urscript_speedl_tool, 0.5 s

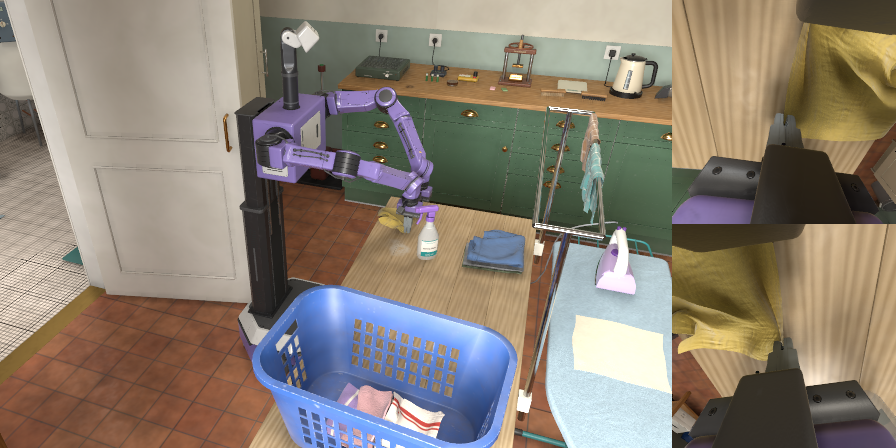R 282 1219 1919, -2 100 1, 94 2 -34, 2. L 339 1218 2048, -1 100 1, -92 -1 40, 4. Base. Camera 2032, 0 53 85, 100 1 0

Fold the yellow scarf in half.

speedl(in_tool([-0.001, -0.004, 0.000, 0.00, -0.01, 0.00]), a=5) # right
rq_move(252) # right
speedl(in_tool([0.001, 0.005, 0.000, -0.01, -0.01, 0.00]), a=5) # left
rq_move(239) # left
set_base([0.000, 0.000, 0.000])
